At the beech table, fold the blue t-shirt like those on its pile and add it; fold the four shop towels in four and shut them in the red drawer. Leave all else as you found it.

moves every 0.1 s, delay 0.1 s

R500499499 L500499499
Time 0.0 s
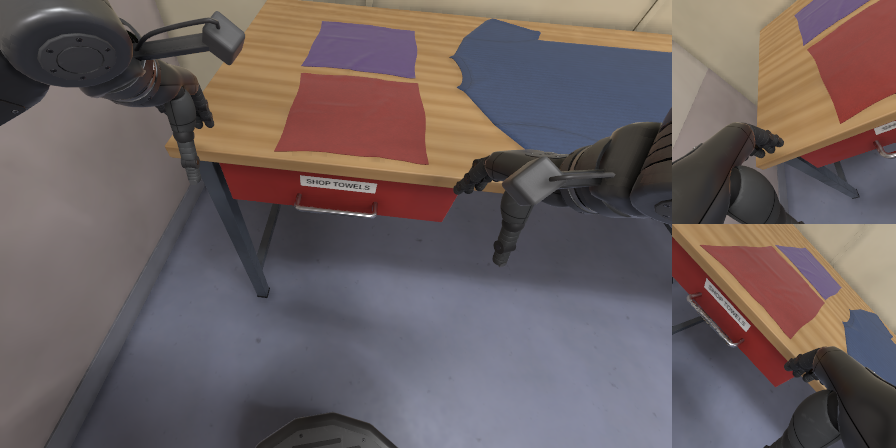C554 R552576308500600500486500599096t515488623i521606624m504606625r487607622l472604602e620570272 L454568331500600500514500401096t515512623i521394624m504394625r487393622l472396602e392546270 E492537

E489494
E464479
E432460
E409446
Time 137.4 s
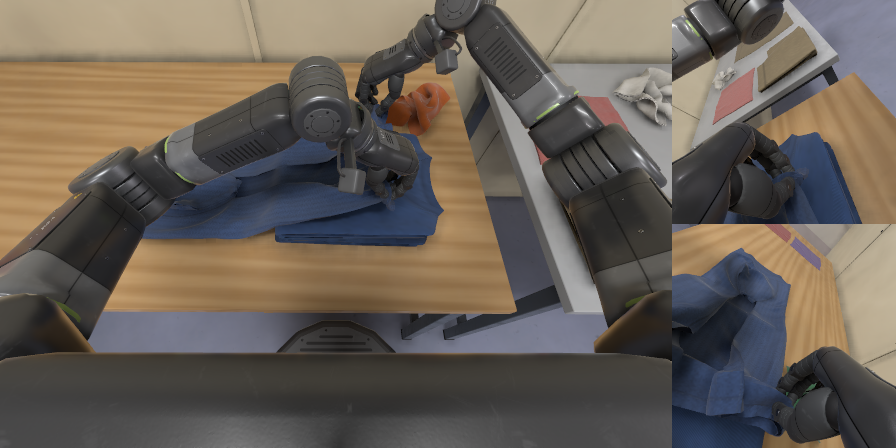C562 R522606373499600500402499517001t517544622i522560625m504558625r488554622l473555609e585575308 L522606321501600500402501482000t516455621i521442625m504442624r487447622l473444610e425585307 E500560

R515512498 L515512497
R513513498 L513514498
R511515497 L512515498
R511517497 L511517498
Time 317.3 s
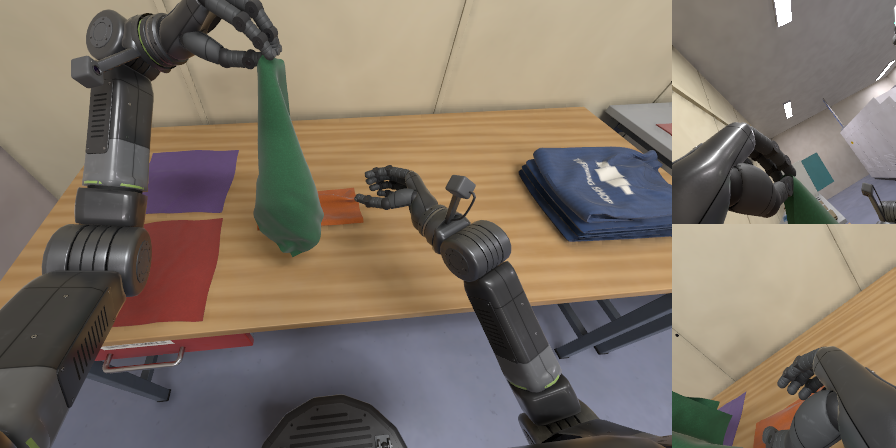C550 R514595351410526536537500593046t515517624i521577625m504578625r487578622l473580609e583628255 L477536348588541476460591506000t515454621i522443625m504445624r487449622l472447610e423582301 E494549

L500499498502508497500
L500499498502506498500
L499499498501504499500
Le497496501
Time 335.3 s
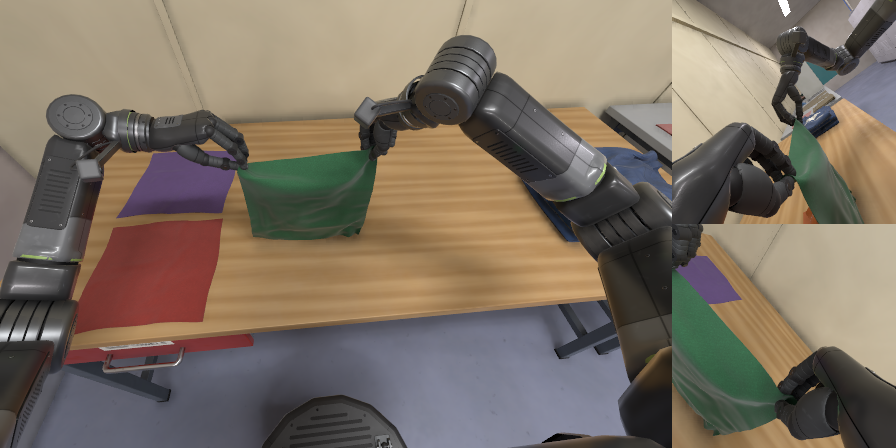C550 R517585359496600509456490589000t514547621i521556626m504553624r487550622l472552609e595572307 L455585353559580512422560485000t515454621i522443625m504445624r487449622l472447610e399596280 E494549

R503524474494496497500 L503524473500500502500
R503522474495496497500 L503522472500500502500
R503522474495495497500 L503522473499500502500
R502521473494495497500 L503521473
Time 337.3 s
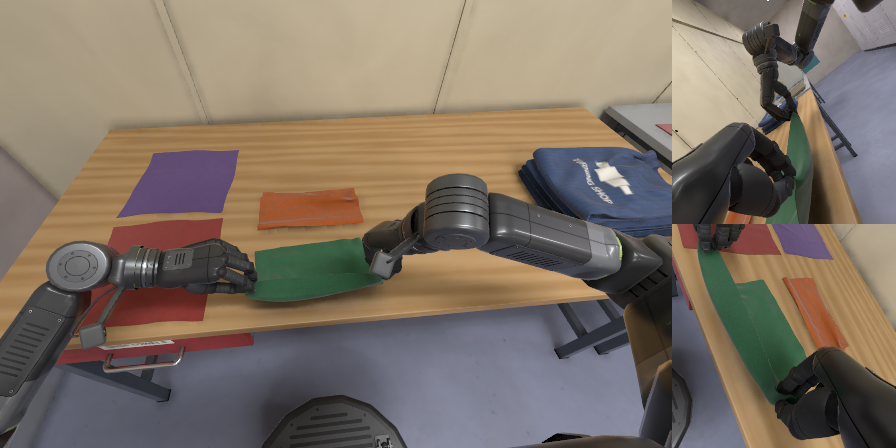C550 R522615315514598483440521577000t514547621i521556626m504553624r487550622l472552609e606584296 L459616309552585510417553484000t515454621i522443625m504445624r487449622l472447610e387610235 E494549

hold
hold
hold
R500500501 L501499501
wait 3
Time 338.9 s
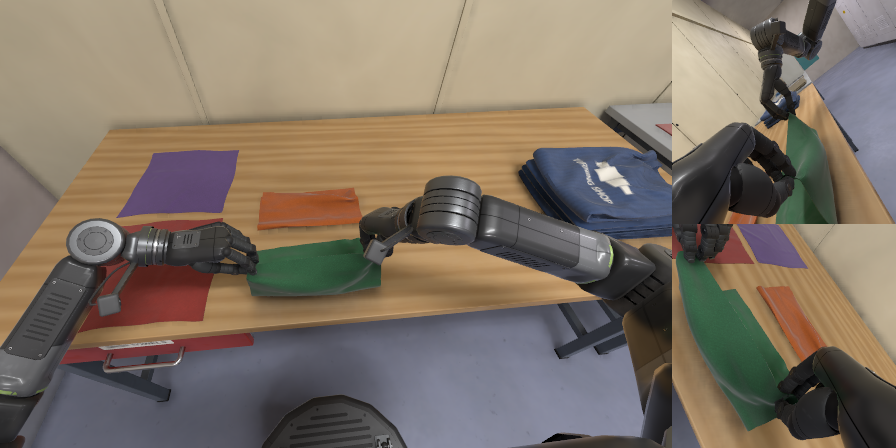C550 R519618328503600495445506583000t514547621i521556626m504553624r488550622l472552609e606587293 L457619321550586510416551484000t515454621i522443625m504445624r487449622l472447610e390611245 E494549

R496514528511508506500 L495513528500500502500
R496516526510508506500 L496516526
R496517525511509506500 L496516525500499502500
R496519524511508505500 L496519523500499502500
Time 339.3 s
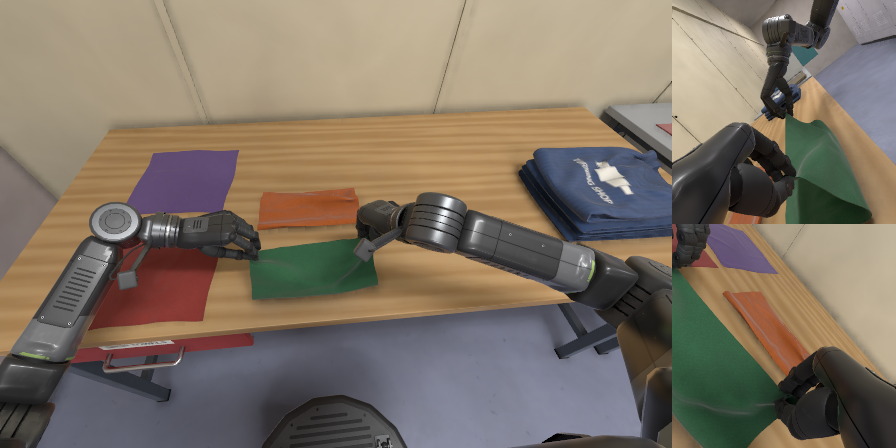C550 R517624340496599509455490589000t514547621i521556626m504553624r488550622l472552609e605591291 L455624332549587509415549484000t515454621i522443625m504445624r487449622l472447610e394611254 E494549

R496521521511508505500 L496520522500500502500
R496522520510507504500 L497521520500500502500
R496523517510507504500 L497522519500500502500
R497521514509506503500 L498521516500500502500
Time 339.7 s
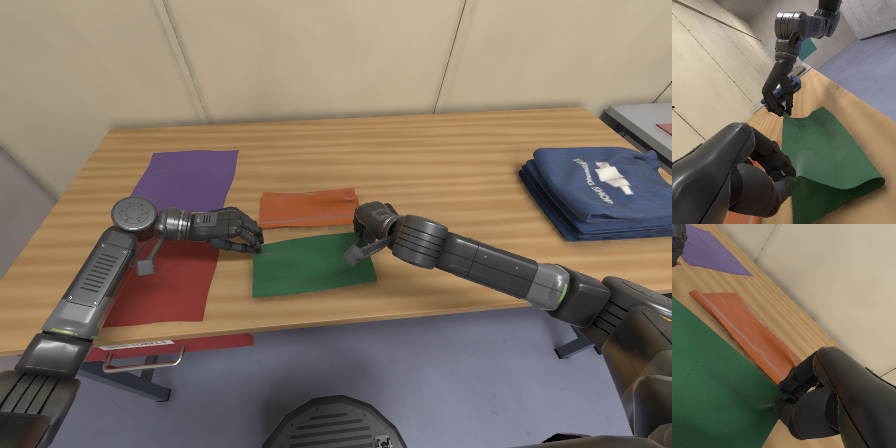C550 R515633350491597524466474590000t514547621i521556626m504553624r488550622l472552609e602599288 L453633341547588509414547483000t515454621i522443625m504445624r487449622l472447610e398611261 E494549

R498519510508505503500 L498518512
R499512507505504502500 L499512507
R499508504503502501500 L499507504501499501500
R500503502502501500500
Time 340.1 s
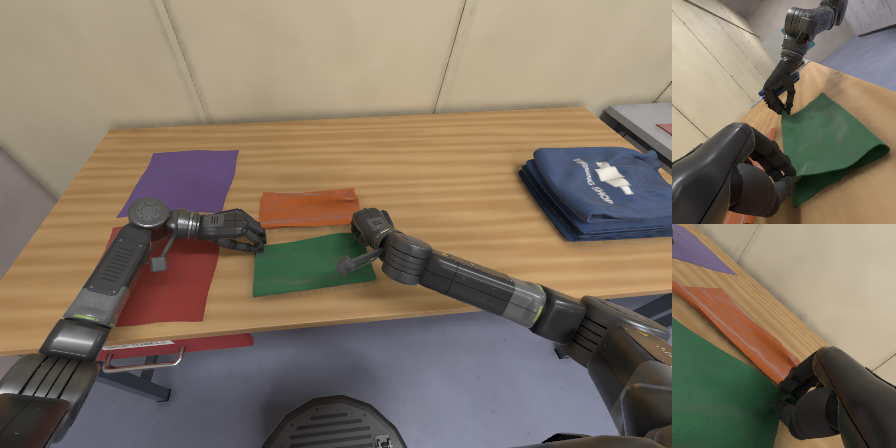C550 R514640356489593534473464589000t514547621i521556626m504553624r488550622l472552609e598606284 L453640347545589508413546483000t515454621i522443625m504445624r487449622l472447610e402611266 E494549

L500500500
hold
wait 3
R500498499 L500498498
hold
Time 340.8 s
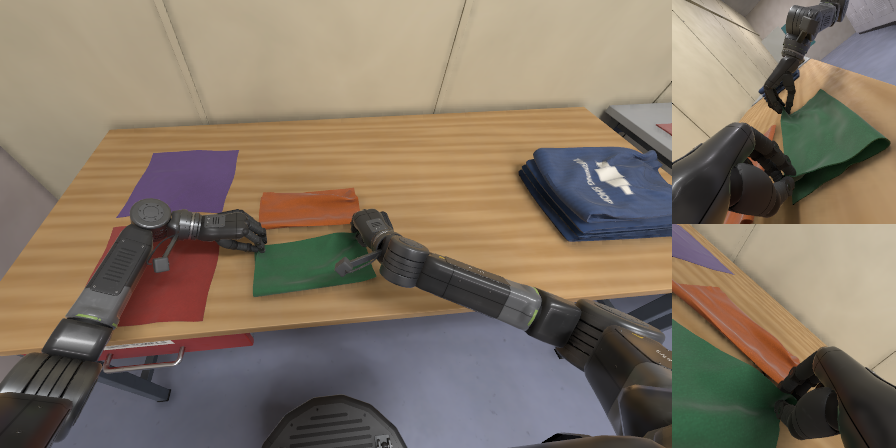C550 R514641356490593536474463589000t514547621i521556626m504553624r488550622l472552609e597607283 L452641347545589509413546483000t515454621i522443625m504445624r487449622l472447610e402612266 E494549

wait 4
L500499500
Lt502489495i499511496m500504499
R500500499t502509497i499490496m501498500r500502500l500502500 L500499500t502492497i499510497m500503499
Rt501498501i500497499m500502501r500506500l500505500 Lt502493497i499509497m500502499
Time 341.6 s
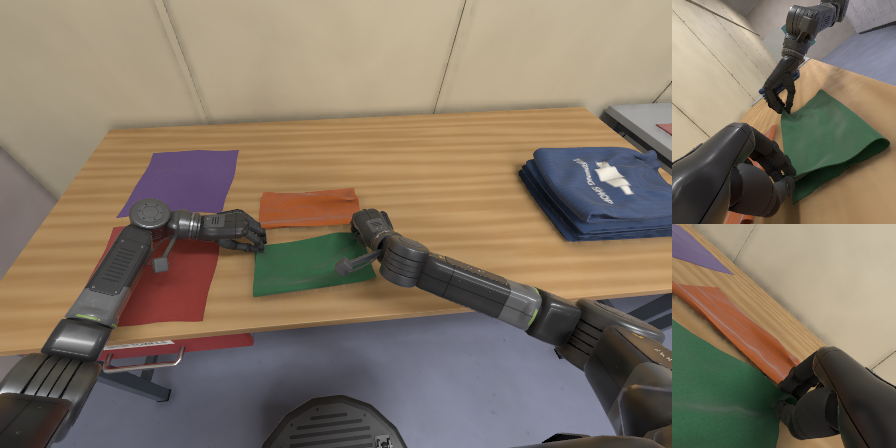C550 R514641356490593536474463589000t514547622i521556626m504553624r488550622l472552609e597607284 L452641347545589509413546483000t515454621i522443625m504445624r487449622l472447610e402611266 E494549

R500500500t501490502i500501499m500505501r500508500l500506500 L500500499t501497499i499506498m500501500r500498500l500499500
R500500500t501489502i500501499l500506500 L499500499t500504501i499501499m500498500r500494500l500495500
R501500501t501487502i500504499m500507500r500506500l500507500 Lt500511503i499497500m500495501r500492500l500493500
R501500501t500493501i500504500m500503500r500503500l500505500 L498500499m500497501l500495499
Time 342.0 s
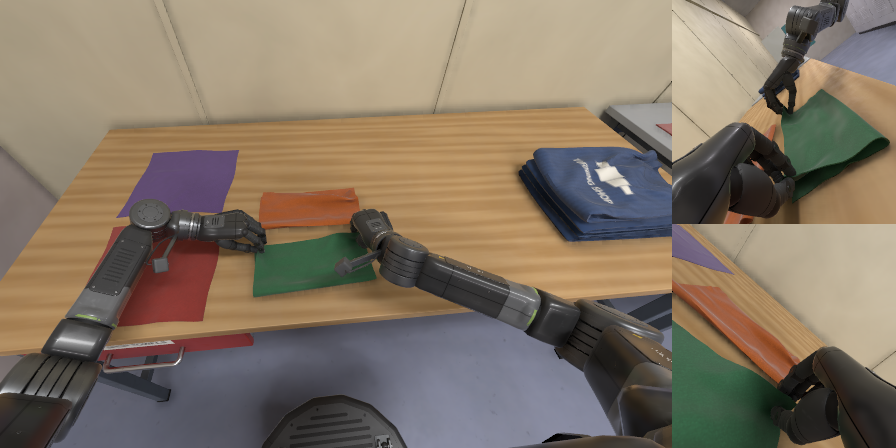C550 R514642357490593536474463589004t515538624i521557625m504557625r488557622l472558609e597607283 L452642347545589509413546483000t515457622i521444625m504444625r487445622l472444610e402612266 E494549

R501500502t500494500i500506500m500506500r500506500l500507500 L498500499t500513502i500492500m500493501r500492500l500494499
R501498503t500498500m500503500r500504500l500504500 L496499499t500504500i500498500m500498500r500497500l500496500
R507493505t500494500i500507500m500507500r500507500l500507500e506492504 L490494499t500507500i500494500m500494500r500493500l500491500
R513488507t500497500i500503500m500503500r500503500l500503500 L485489499t500502500i500499500m500499500r500499500l500497500
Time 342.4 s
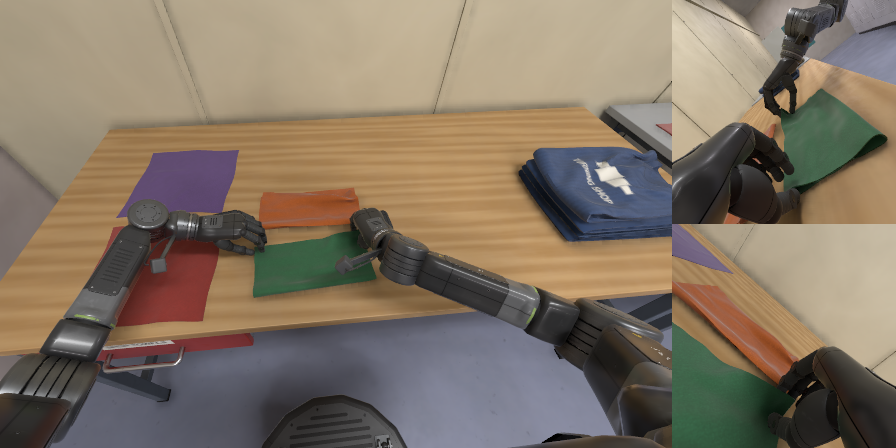C550 R514642358490593536474463589017t515531624i521563625m504563625r487563622l472565609e597607284 L451642347545589509413546483015t515468624i521438625m504438625r487438622l472437609e402611266 E494549

R514485506499500500500t500493500i500506500m500506500r500506500l500506500 L487485499500497501500t500507500i500493500m500494500r500494500l500493500
R510484504498501500500t500497500i500502500m500502500r500503500l500503500 L492485498499493502500t500501500i500498500m500498500r500499500l500499500
R506484501496502499500t500495500i500505500m500505500r500505500l501505500 L497486498498488504500t500506500i500493500m500493500r500493500l500493500
R503484499495502499500m500503500 L500487497498484505500t500501500i500499500m500498500r500498500l500498500
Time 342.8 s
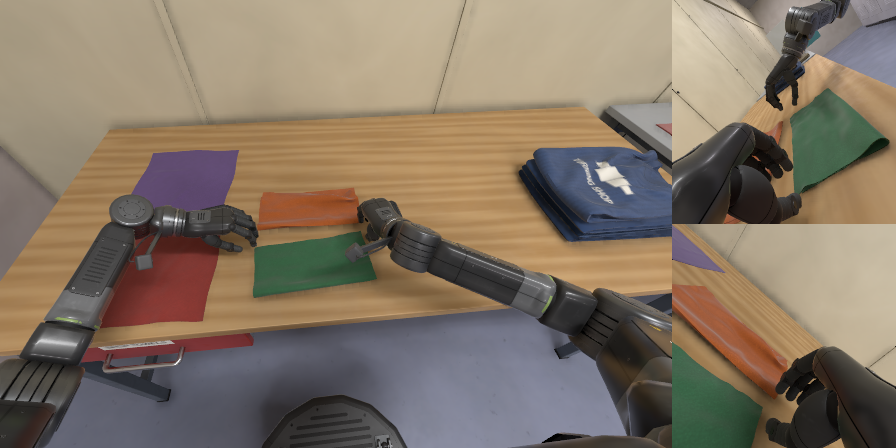C550 R519637360490593535475464590028t515525624i521568625m504568625r487569622l472571609e601602285 L446637347543590511413544479025t515473624i521433625m504433625r487433622l472431609e398610264 E494549

R502485497494502499500t500496500i500504500m500504500r500503500l500503500 L503487497498483505500t500505500i500495500m500495500r500495500l500495500
R502486496494503498500r500503500l500503500 L503487496497483504500t500502500i500499500m500499500r500499500l500499500
R502486495494503498500t500497500i500502500m500502500 L504487496497482504500t500505500i500496500m500496500r500496500l500496500
R501487494494502499500t500497500i500503500m500502500r500503500l500503500 L504488496497482505500t500502500i500499500m500499500r500498500l500498500
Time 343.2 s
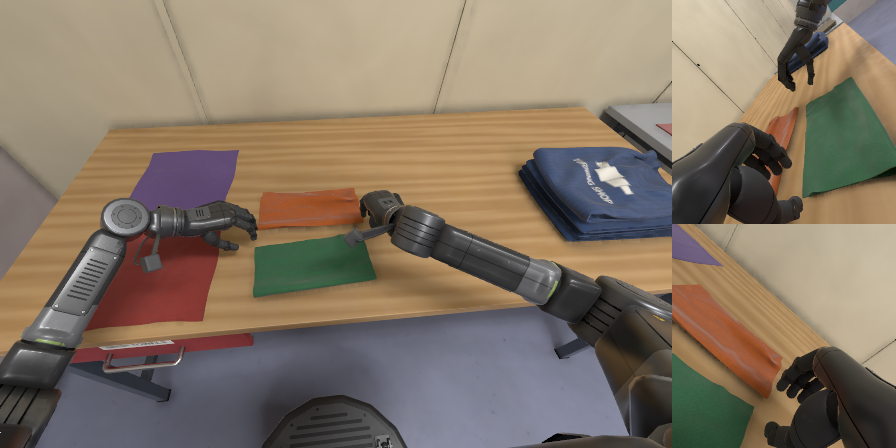C550 R520631359493596527478472593036t515521624i521572625m504573625r487573622l472575609e600599289 L446632346532593517419536455033t515477624i521429625m504429626r487429622l472427609e394610257 E494549

R501488494494502499500 L505489496498482505500t501504500i500496500m500496500r500496500l500496500e490496491
R501489495494503498500t500498500m500502500r500502500l500502500 L505489497498483505500t501502500i500498500m500498500r500498500l500498500
R501490495495503498500 L505490497497483504500t500503500i500497500m500497500r500498500l500498500
R500491495495502499500i500501500 L505490497496482503500t500502500l500498500
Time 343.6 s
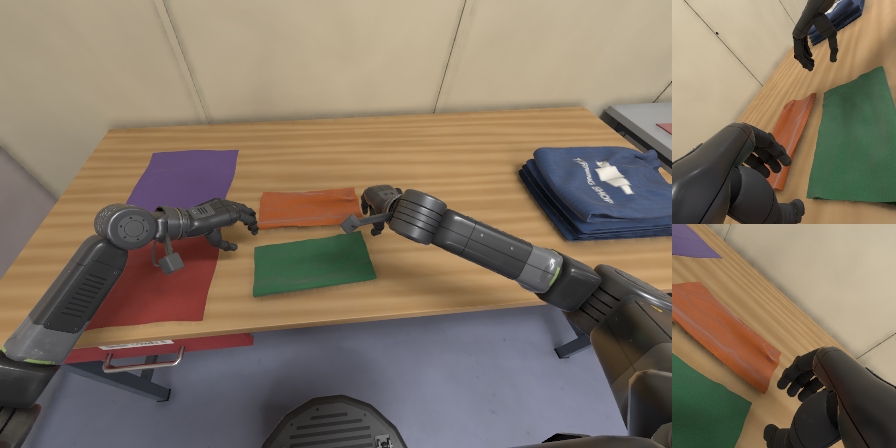C550 R520626357496598519481481596041t515519624i521575625m504575625r487576622l472578609e599597292 L448627345521596520430529435040t515481624i521426625m504426626r487425622l472423609e390609253 E494549

R500491495496502500500 L506491497495482502500r500499500
R500492495497502500500t500499500m500501500r500501500 L506491497495482502500i500499500r500499500
R500492495497501499500e498494506 L506491498495483502500
R499492494497501499500l500501500e497494506 L506491498495482502500t500501500m500499500
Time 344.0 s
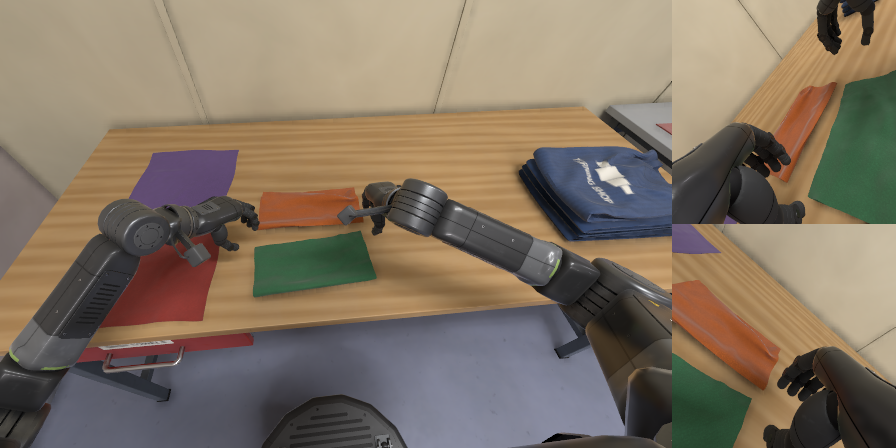C550 R520623355497599514483486598043t515518624i521576625m504576625r487576622l473578609e598596294 L449624344513598518448522418043t515482624i521424625m504424626r487424622l472421609e392610254 E494549

R499492494497502499500e496495506 L506491498495482502500
R498493494496502500500i500501500 L507492498495482502500r500499500
R498493495496502500500 L507493498495483502500
R498494495497502499500t500499500m500501500r500501500l500501500 L508493498495483502500i500499500l500499500
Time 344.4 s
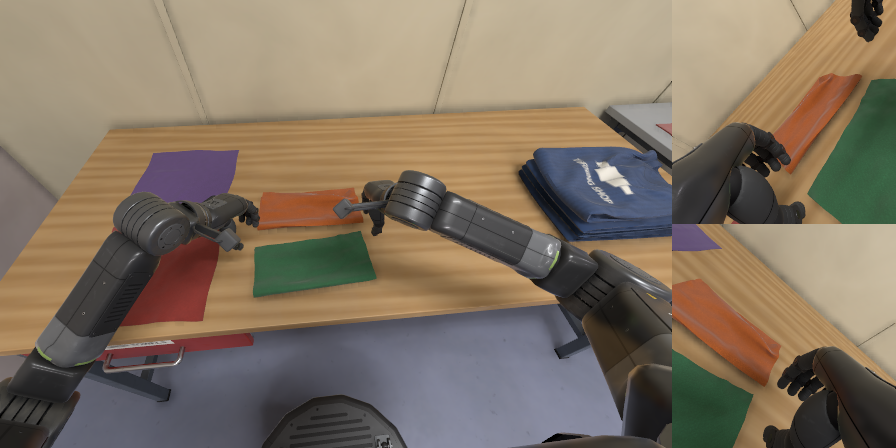C550 R520621352498600509485491598044t515518624i521576625m504576625r487577622l472579609e597594296 L452622344507599513470515406044t515483624i521424625m504423626r487423622l472421609e398613258 E494549

R498495495497502499500 L507493498495483502500
R497495494 L507493498495484502500
R498496495498501500500 L507494498496486502500
R498496495498501500500 L507495498496488501500t500501500
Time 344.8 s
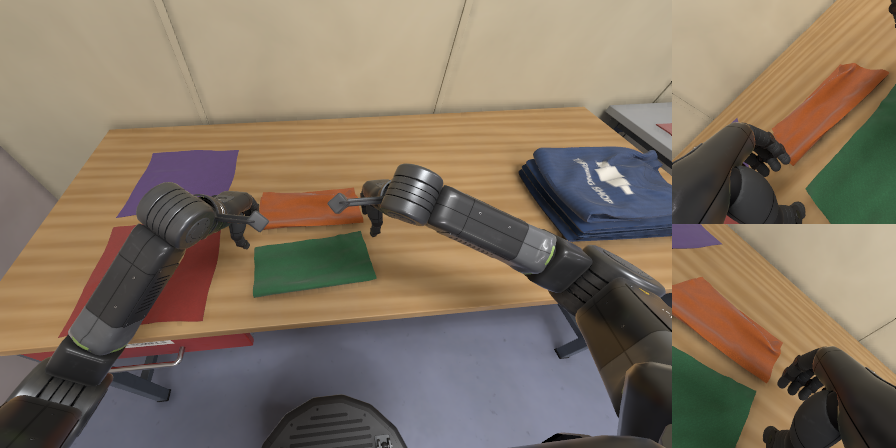C550 R519619350499600506487494599045t514517624i521577625m504577625r487577622l472580609e594594298 L454619343502600507492508401045t515483624i521423625m504423626r487423622l472421609e405614265 E494549

R498497496497501500500 L505496498497490501500
R498498496 L504497498497491501500
R498498497499501499500 L504498499498493501500
R498498497 L503498499498495501500
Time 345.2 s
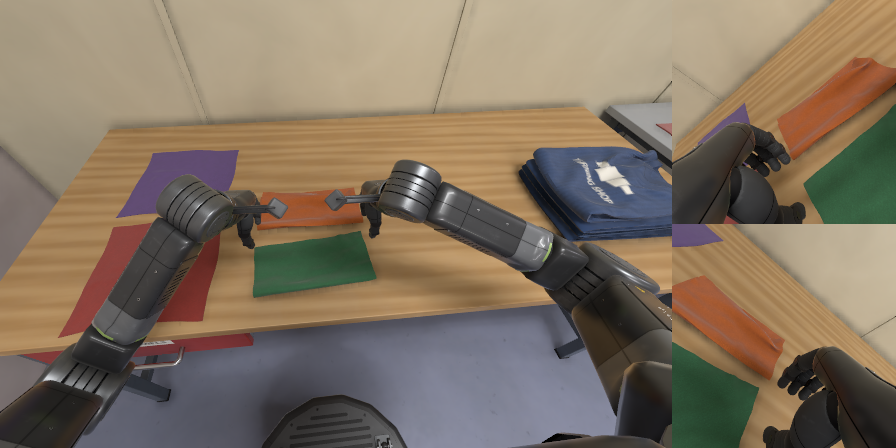C550 R518618349499600502489498599045t514517624i521577625m504577625r487578622l472580609e593593299 L456618342501600503506503400045t515484624i521423625m504423626r487423622l472421609e411614269 E494549

R499498498499500500500 L501498499499497501500
R500499498499500500500 L501498499500498500500
R500499499 L500499499500499500500
hold
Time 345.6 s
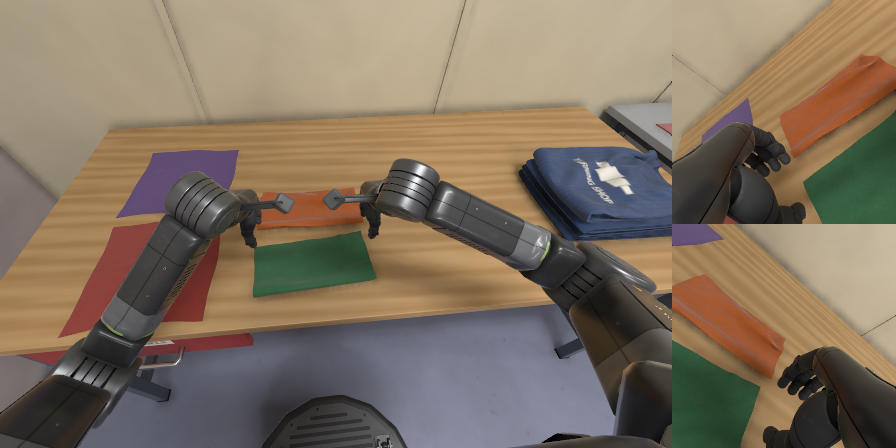C550 R518618348500600501489499599045t514517624i521577625m504577625r487578622l472580609e592593299 L457618342500600502510502401045t515484624i521423625m504423626r487423622l472421609e413614271 E494549

hold
L500499499
hold
B500503500
B500509500
B500518500
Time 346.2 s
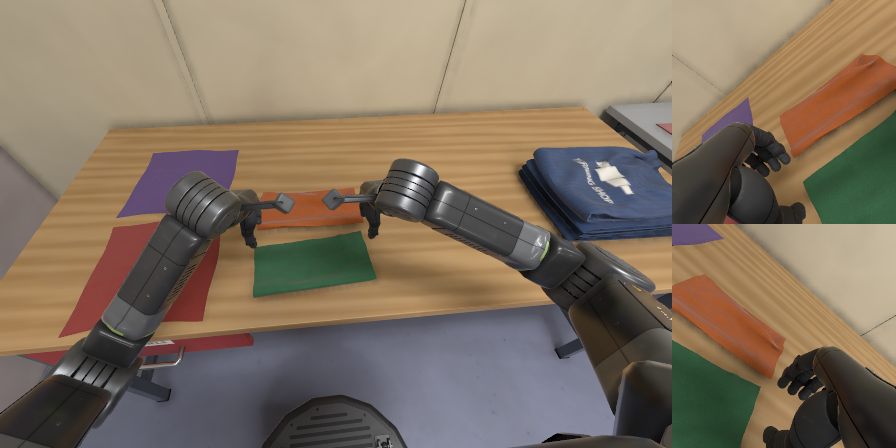C550 R517618348500600501489499599045t514517624i521577625m504577625r487578622l472580609e592593299 L457618342499600502511502401045t515484624i521423625m504423626r487423622l472421609e413614271 E494549

B500528500
B500536500
B500544500
B500551500
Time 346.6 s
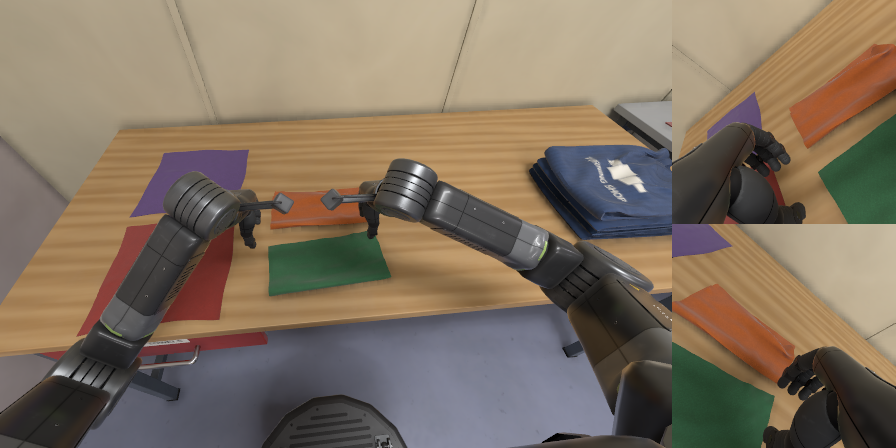C550 R517618348500600501489499599045t514517624i521577625m504577625r487578622l472580609e591593300 L456618342499600502511502401045t515484624i521423625m504423626r487423622l472421609e412614271 E494549

B501557500
B501560500
B500564500
B500565500
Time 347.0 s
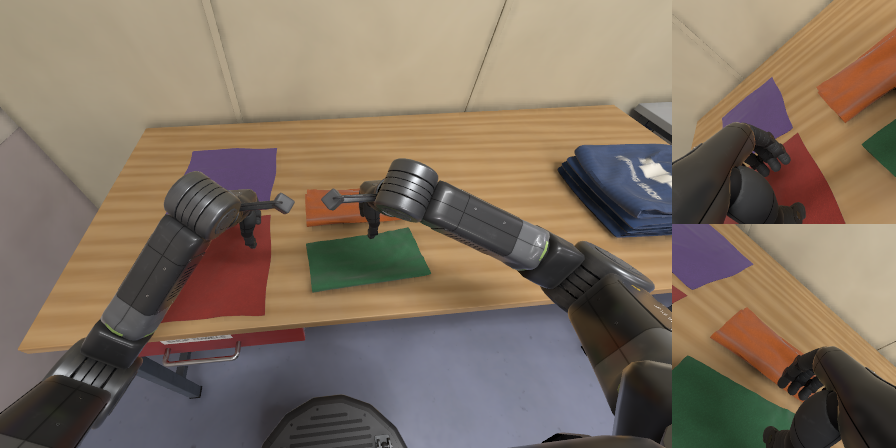C550 R517618349500600501489499599045t514517624i521577625m504577625r487578622l472580609e592593300 L456618342500600502510502401045t515484624i521423625m504423626r487423622l472421609e412614271 E494549

B500566500
B500565500
B501561501
B501557501
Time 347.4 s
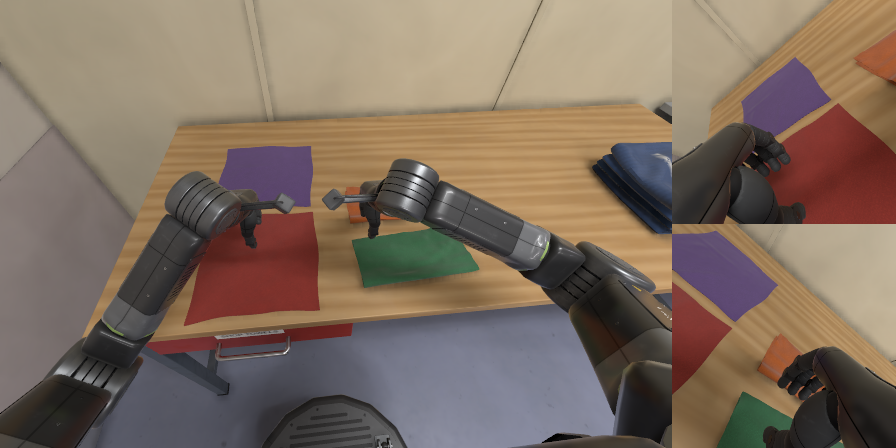C550 R518618349500600501489499599045t514517624i521577625m504577625r487578622l472580609e592593300 L457618342500600502510502401045t515484624i521423625m504423626r487423622l472421609e413614271 E494549

B500551500
B500545499
B500538500
B500529500
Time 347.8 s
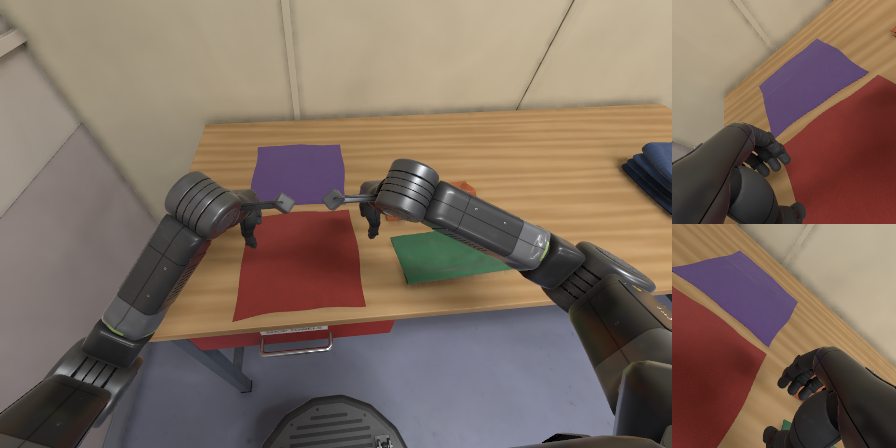C550 R518618348500600501489499599045t514517624i521577625m504577625r487578622l472580609e593593299 L457618342500600502510502401045t515484624i521423625m504423626r487423622l472421609e414614271 E494549

B500520500
B500511500
hold
hold
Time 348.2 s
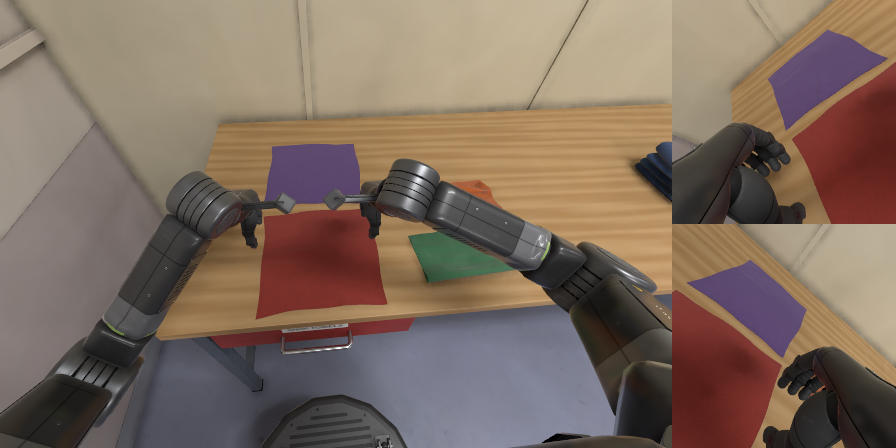C550 R518618349500600501489499599045t514517624i521577625m504577625r487578622l472580609e594593299 L457618342500600502510502401045t515484624i521423625m504423626r487423622l472421609e414614272 E494549

hold
hold
hold
R499504499 L500504499
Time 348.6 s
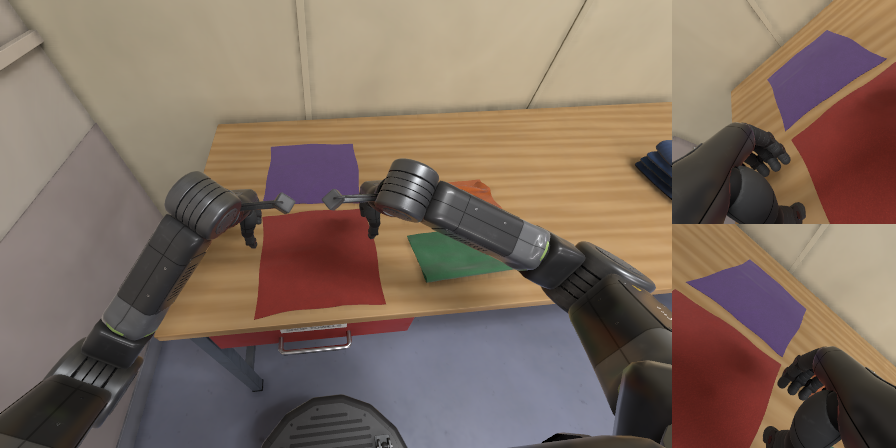C550 R517618348500600501489499599045t514517624i521577625m504577625r487578622l472580609e592593299 L457618342500600502510502401045t515484624i521423625m504423626r487423622l472421609e413614271 E494549

R501510499 L502510499
R502519500 L503519499
R502526500 L504526499
R502530500 L504531499
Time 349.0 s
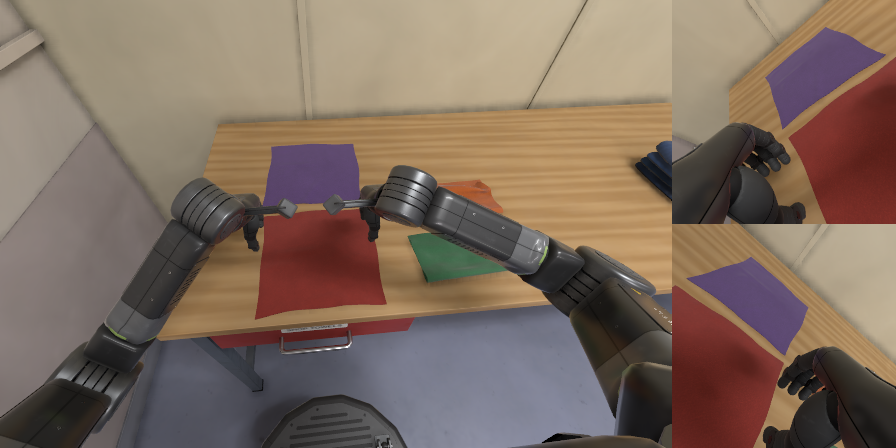C550 R518622349500600501489499599045t514517624i521577625m504577625r487578622l472580609e593595298 L457622342500600502510502401045t515484624i521423625m504423626r487423622l472421609e413616269 E494549

R502531500 L504532499
R502531500 L504531498
R502530500 L503529499
R501523499 L503523499
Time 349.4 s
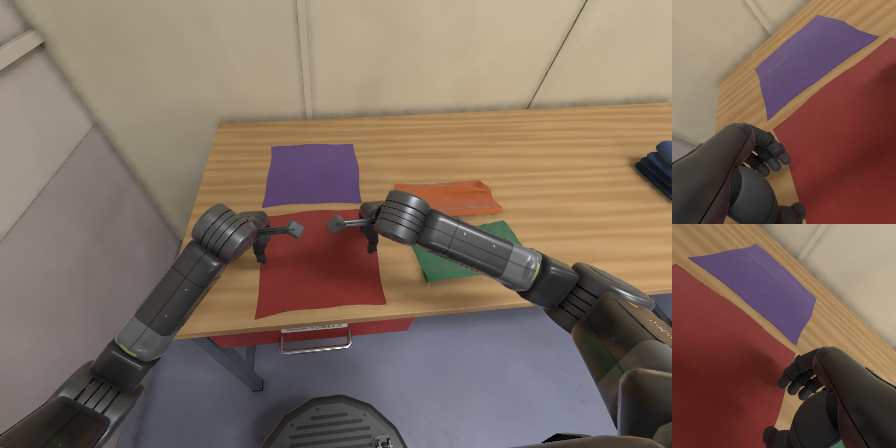C550 R519633349500600501489499599045t514517624i521577625m504577625r487578622l472580609e594600294 L459633342500600502510502401045t515484624i521423625m504423626r487423622l472421609e414620263 E494549

R501515499 L502516499
R500506499 L501507499
R500502499 L500502499
hold
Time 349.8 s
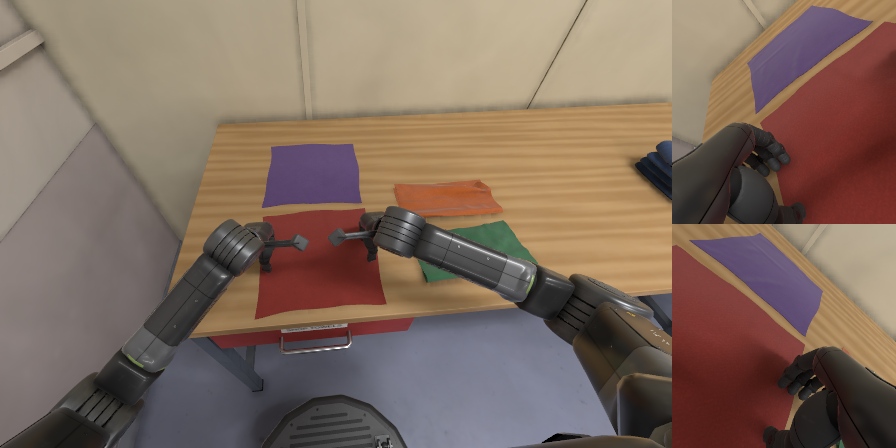C550 R519642349500600501489499599045t514517624i521577625m504577625r487578622l472580609e594602291 L460642342500600502510502401045t515484624i521423625m504423626r487423622l472421609e414621260 E494549

hold
hold
R499500500 L500500500
R499501500 L500501500
R500503499 L500502499
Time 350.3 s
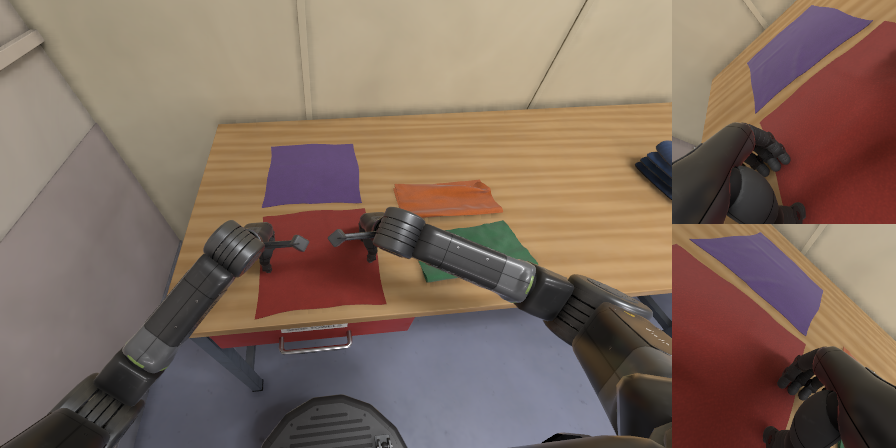C550 R519643349500600501489499599045t514517624i521577625m504577625r487578622l472580609e594602291 L460643342500600502511502401045t515484624i521423625m504423626r487423622l472421609e414621260 E494549

R500503499 L500503499
R500503499 L500503499
R500503500 L499504499m500499500
R500504500
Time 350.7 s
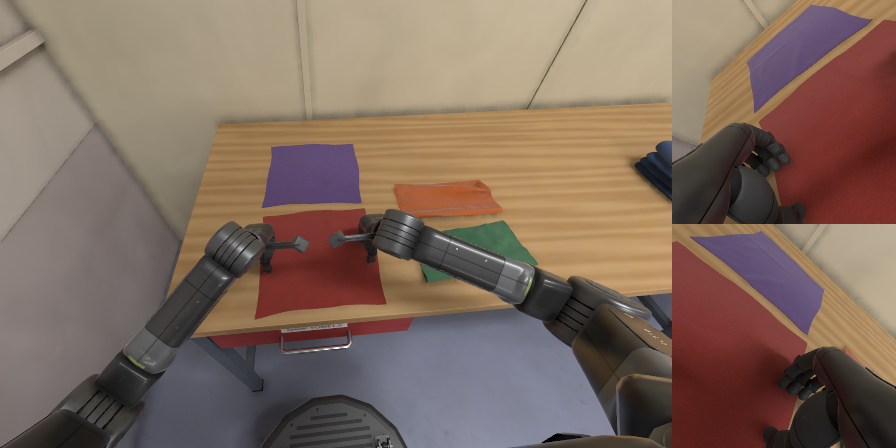C550 R519644349500600501489499599045t514517624i521577625m504577625r487578622l472580609e594603291 L460644343500600502511502401045t515484624i521423625m504423626r487423622l472421609e414622260 E494549

Rt501499500 L499504499499500500500
hold
Rt501499501 L500503500
hold
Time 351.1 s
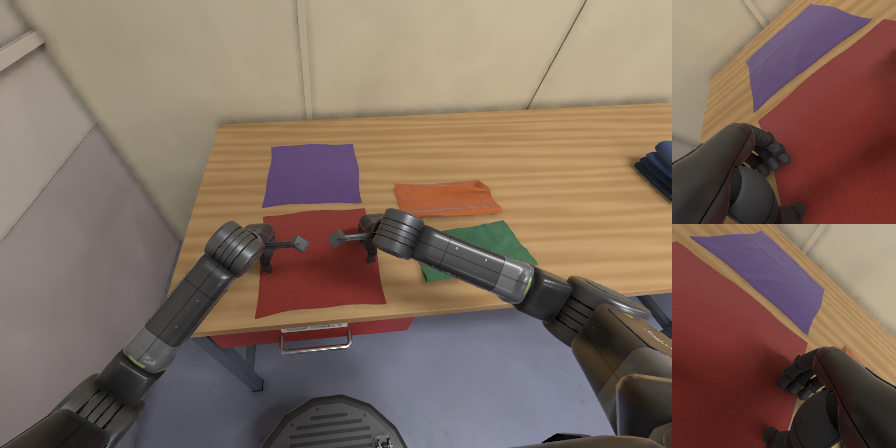C550 R519644350500600501489499599046t514516624i521577625m504577625r487578622l472580609e594603291 L460644343500600501511501401045t515483624i521423625m504423625r487423622l472421609e414622260 E494549

hold
Rt501501500r500496500l500496500 Lt501497500i500502500m500501500r500504500l500505500
R500503499t501510499i500496500m500498500r500494500l500494500 Lt501490499i500506499m500503499r500506500l500506500
Rt502518497i499491499m500495499 Lt501482497i500509499m500505499
Rt501502500i500500501m501500500r500499500l500499500 Lt502482497i500509499m500505499l500503500
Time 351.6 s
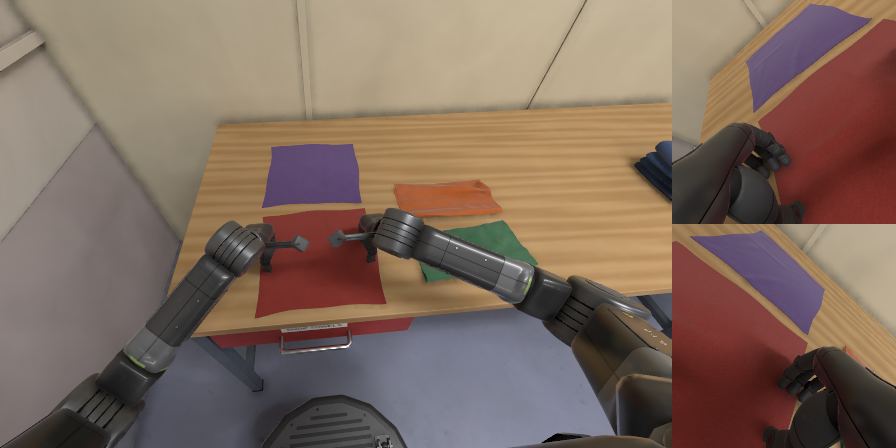C550 R519644350500600501489499599041t515519624i521575625m504576625r487573622l472575609e594603291 L460644343500600501510501401039t515479624i521427625m504424625r487427622l472425609e415622261 E494549

Rt501507499i500497500m500497500r500497500l500497500 L499503500t501490498m500504499r500503500l500503500
Rt501508499i500495500m500496500r500496500l500496500 Lt500499500m500504500r500505500l500505500
R500503499t500505499i500496499m500496500 L499503499t499504501i500501500r500505500l500505500
Rt500502500m500497500r500497500l500497500 Lt499505502m500502501r500504500
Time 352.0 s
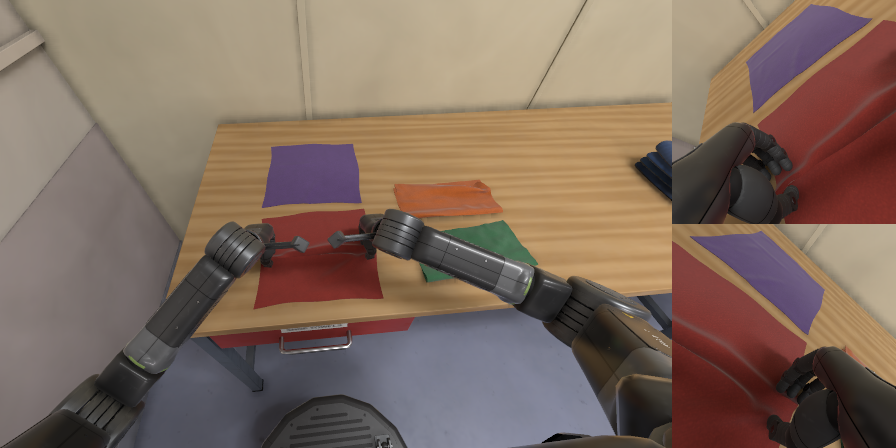C550 R519644350500600501489499599025t516530623i521569625m504572625r487569622l472571609e594603291 L460644343500600502510502401020t516467622i521433624m504430624r487432622l472430609e415622260 E494549

Rt499498501i500499500m500498500r500497500l500497500 Lt499505502i500499501l501503500
R500503499t499496502i500500501 L499504498r500502500
Rr500498500
Rr500498500l500498500 Lm500501500r500502500l500502500
Rt499495501m500500501r500499500l500499500 L499504499t500504501r500501500l500501500
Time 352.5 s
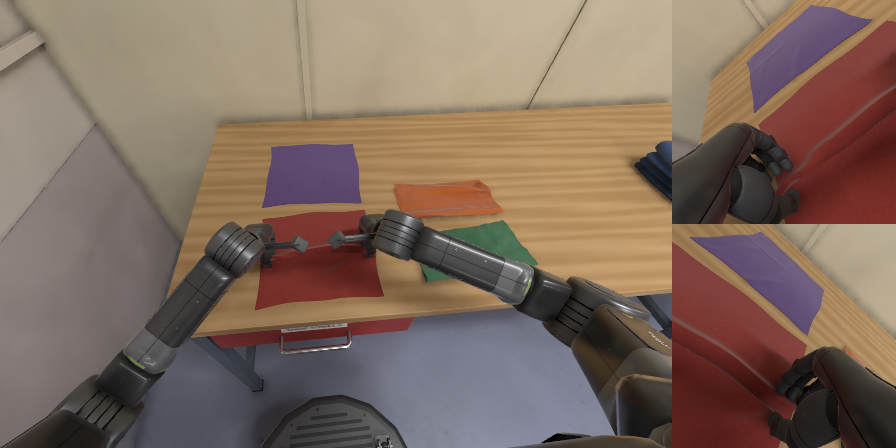C550 R519644350499600502489498599022t516532623i521568625m504569624r487566622l472568610e594603291 L460644343500600502510502401022t515469623i521433625m504431625r487436622l473434609e414622260 E494549

Rt499493501i500502500m500501501r500503500l500503500 Lt500507501i500497500m500499500r500496500l500496500
Rt499490501i500504500m500503500r500507500l500507500 Lt500509501i500495500m500497500r500492500l500491500
Rt499490501i500505500m500504500r500508500l500508500 Lt500509501i500494500m500496500r500491500l500491500
Rt499490501 Lt500510502i500495501m500496501
Rt500490502i500503501m500502501 L500503498t500510502i500496501m500497501
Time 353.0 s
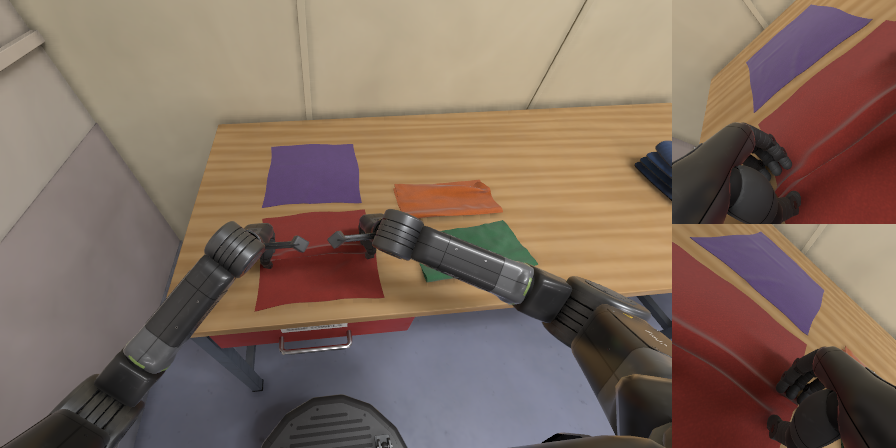C550 R519644350499600502489498599028t515528623i521571625m504571625r487571622l472573610e594603291 L460644343500600502510502401028t515472623i521430625m504429624r487429622l473427609e414622260 E494549

Rt500498501i500499500r500495500l500495500 Lt500502501i500499500m500499501r500504500l500504500
Rt501505500i500496500m500498500 L500504499t500495500i500503500m500501500r500506500l500505500
Rt501511498i500493499m500497499 Lt501490498i500506499m500503499
Rt501512498i500493499m500496499r500498500l501498500 Lt501490498
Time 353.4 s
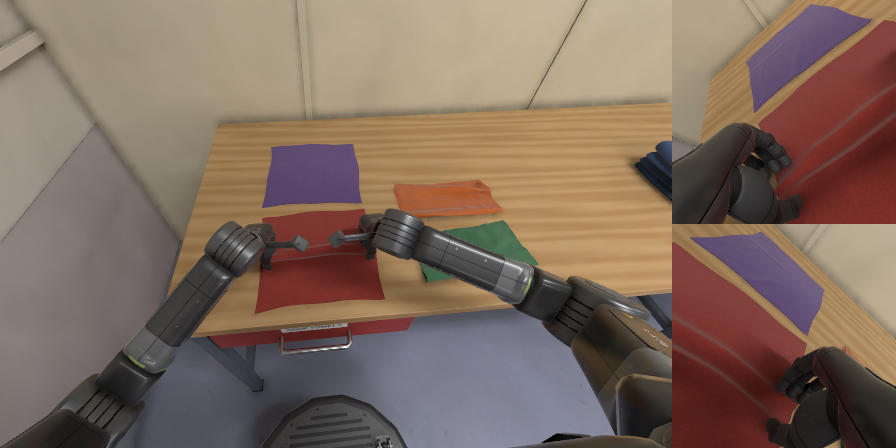C550 R519644350499600501489498599031t515526624i521571625m504573625r487569622l472571610e594603291 L460644343500600502510502401033t515475624i521428625m504427625r487430622l473429609e415622260 E494549

Rt502516496i500491498m500495499r500498500l501498500 L499503500t502485496i500508498m500505499r500502500l500502500
Rm500495499r500497500l500497500 Lt501487496i500508498m500505499
Rt501511496i500492498m500495499r500496500l500497500 Lt501487496i500508498m500505499r500502500l500502500
Rt500506498m500496500l500497500 L500503498t501491497i500506499m500504500r500502500l500503500
